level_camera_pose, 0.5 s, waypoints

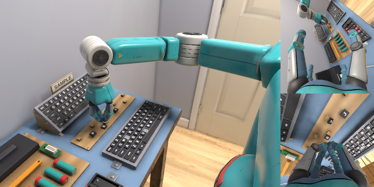R -107 445 502, 0 100 -1, 81 0 -58, 0, tips 0 -6 124, 7 0 124, 0 7 124, -7 0 124. L -214 240 128, 12 53 84, 89 31 -33, 126, tips 0 73 123, 73 0 123, 0 -73 123, -73 0 123. Base. Camera 501, 1 58 82, 100 -2 0
R473611376500600499581500442000t500500500i500500500m500500500r500500500 L447560282512553584589531467126t500500500i500500500m500500500r500500500 B500500500

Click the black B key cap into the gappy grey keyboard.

R473620376500600499581500441000t500506497i492500496m500492496r508500496
